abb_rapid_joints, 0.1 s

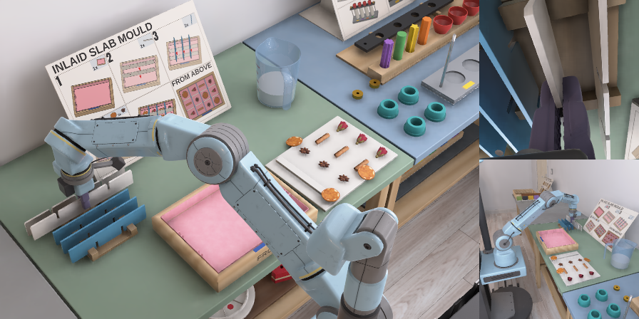R joints -7 51 30 62 -49 87 -81, 664 228 832, 0 0 -100, 100 0 0, 3. Torso joints 340. Base. Camera -341 642 2014, 53 -46 -71, -65 -76 0
MoveAbsJ [-7.0,50.6,29.9,61.6,-49.0,86.7,-81.3], vmax, fine, tool0;
g_MoveTo 3.4;
Set_torso [340.4];
Set_base [0.0,0.0,0.0];

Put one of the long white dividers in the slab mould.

MoveAbsJ [-7.7,48.4,29.2,58.5,-49.7,92.7,-85.1], vmax, fine, tool0;
g_MoveTo 0.0;
Set_base [0.0,-0.2,0.0];
